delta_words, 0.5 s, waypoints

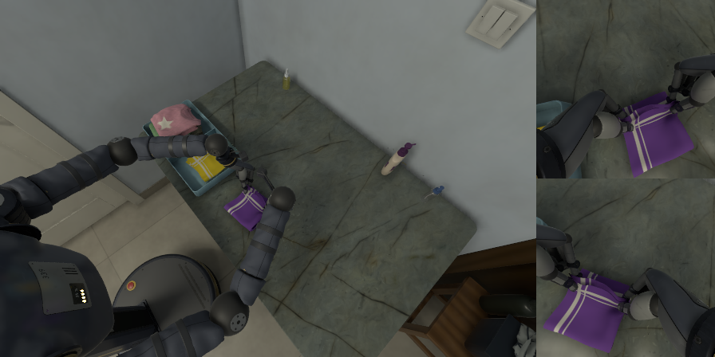R -19 834 292, -54 84 -13, 63 49 60, 0, tips 15 39 125, 17 52 126, 6 45 62, -10 43 56, -22 42 51. L -96 835 364, 3 75 -66, -62 -50 -60, 0, tips 15 -41 126, 17 -54 126, 6 -45 63, -10 -43 56, -22 -41 51. Base. Camera 876, -2 90 44, 100 2 0

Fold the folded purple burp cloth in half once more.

R right 3 down 10 away 2 tipnear 1 tipleft 1 open 1t502521492i504481492m500500500r500500500l500500500 L right 3 down 10 away 2 tipnear 1 tipleft 1t502477492i504523491m500500501r500500500l500500500
